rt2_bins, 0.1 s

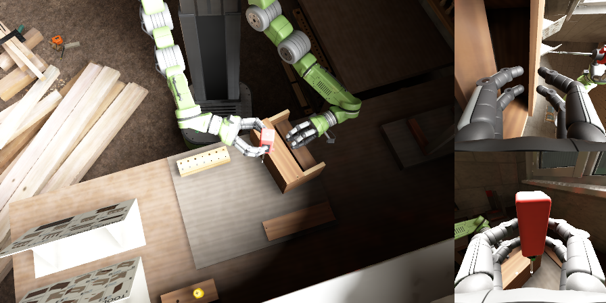R 631 183 1174, 30 94 -16, 95 -30 0, 35, tips 19 -23 145, 18 28 147, -18 28 146, -18 -23 145. L 542 309 962, 43 -87 -24, 11 -21 97, 23, tips 18 19 147, 18 -19 146, -18 -19 147, -18 19 146. Base. Camera 1091 74 2208, -38 -1 -92, 2 100 -2

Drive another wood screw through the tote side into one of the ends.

0 135 146 129 127 129 119 214 128 128 128 128 128 128 128 128 128 128 128 128 128 128 128 128 128 128 209 128 128 128 128 128 128 128 128 128 128 128 128 128 128 128
